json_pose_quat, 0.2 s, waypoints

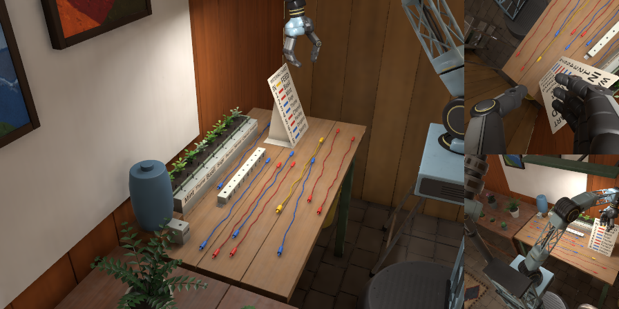R 697 -291 1157, -22 6 -97, 77 62 -14, 50, tips 0 -40 176, 30 34 178, 0 33 178, -30 34 178. Base. Camera 168 1403 1750, 40 -76 -51, -90 -44 -3
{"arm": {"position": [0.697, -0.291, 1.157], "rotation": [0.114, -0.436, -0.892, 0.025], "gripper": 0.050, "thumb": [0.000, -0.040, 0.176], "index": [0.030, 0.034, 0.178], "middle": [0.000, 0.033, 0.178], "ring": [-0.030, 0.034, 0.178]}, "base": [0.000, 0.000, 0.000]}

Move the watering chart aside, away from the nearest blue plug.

{"arm": {"position": [0.721, -0.286, 1.162], "rotation": [0.113, -0.495, -0.861, 0.036], "gripper": 0.047, "thumb": [0.000, -0.038, 0.175], "index": [0.030, 0.033, 0.178], "middle": [0.000, 0.032, 0.178], "ring": [-0.030, 0.033, 0.178]}}
